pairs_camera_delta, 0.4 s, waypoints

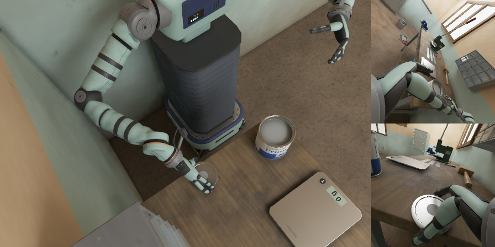R 61 168 943, 59 23 77, 40 74 -54, 81, tips 12 -20 99, 18 95 102, 4 100 99. L 394 -226 814, -83 52 -19, -54 -84 8, 81, tips 13 10 103, 18 -89 104, 3 -89 105. Camera 928, -12 -43 -90

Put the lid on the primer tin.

R: position x=-3 y=-6 z=+4 rotation rx=+0.1 ry=+0.0 rz=+0.0 thumb thumb_x=+0 thumb_y=+0 thumb_z=+0 index index_x=+0 index_y=+3 index_z=-2 middle middle_x=-1 middle_y=-3 middle_z=+1 | L: position x=+0 y=+0 z=+0
